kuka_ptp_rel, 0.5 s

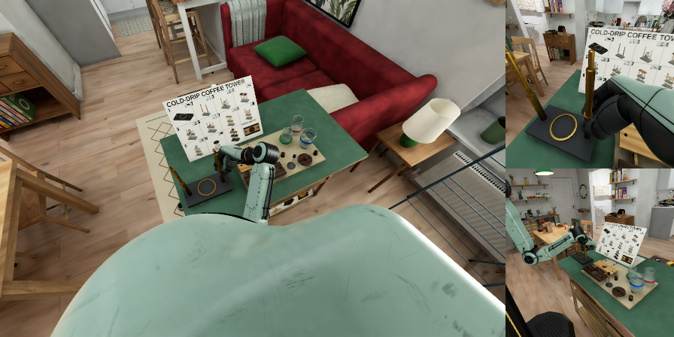R joints 48 5 112 45 -97 -12, 492 -178 124, 9 52 -85, 98 -17 0, 11, tips 20 38 148, 31 68 150, 7 70 149, -13 48 76. Torso joints 719. Camera 84 -40 833, 40 -30 -86, -60 -80 0

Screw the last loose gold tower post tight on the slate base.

PTP_REL {A1 -0.34, A2 -2.62, A3 3.22, A4 -2.58, A5 3.43, A6 4.32}
GRIP(0.0)
SET_ring({ring_x 0.0, ring_y 1.2, ring_z -4.5})
